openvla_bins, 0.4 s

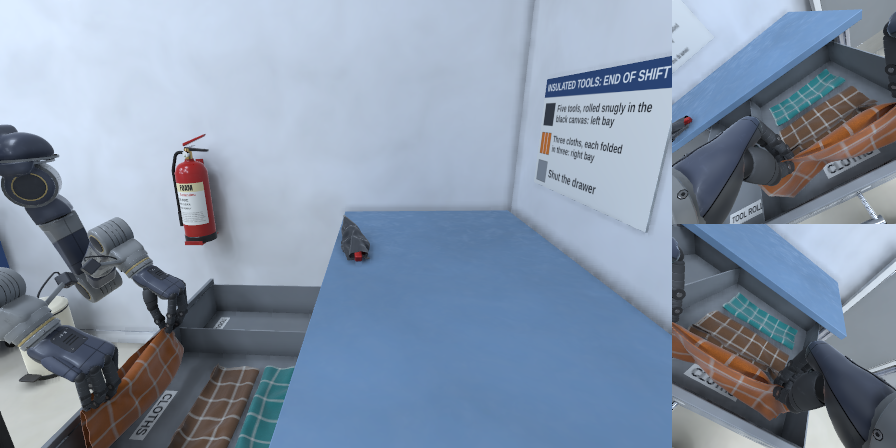R -402 289 621, 5 92 39, 99 -1 -11, 0, tips 15 36 124, 21 49 125, 4 50 126, -13 47 122, -28 49 110. L -382 231 806, 4 98 20, -99 1 11, 0, tips 15 -39 125, 22 -53 126, 4 -52 126, -13 -47 122, -28 -49 110. Base. Camera 1282, -4 -95 -30

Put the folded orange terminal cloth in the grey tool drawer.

124 134 130 128 128 128 0 128 128 128 128 128 128 128 128 128 128 128 128 128 128 128 123 133 130 128 128 129 0 128 128 128 128 128 128 128 128 128 128 128 128 128 128 128 128 128 128
